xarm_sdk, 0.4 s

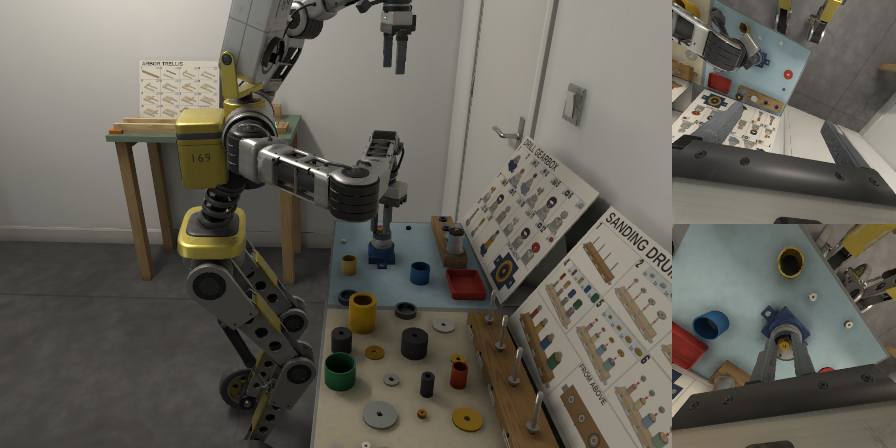R 350 -193 92, 0 0 -100, -75 66 0, 22. L 401 -47 452, 0 0 -100, 0 100 0, 110. Base. Camera 83 -1243 613, 13 89 -43, 99 -15 0
right.set_servo_cartesian([349.8, -193.4, 92.0, 179.9, -0.2, -131.5])
right.set_gripper_position(168)
left.set_servo_cartesian([401.2, -47.0, 452.2, -179.9, 0.1, -180.0])
left.set_gripper_position(850)
base.move(0.0, 0.0, 0.0)

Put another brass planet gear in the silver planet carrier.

right.set_servo_cartesian([348.6, -209.6, 111.1, 179.9, -0.2, -132.0])
base.move(0.1, 0.0, 0.0)
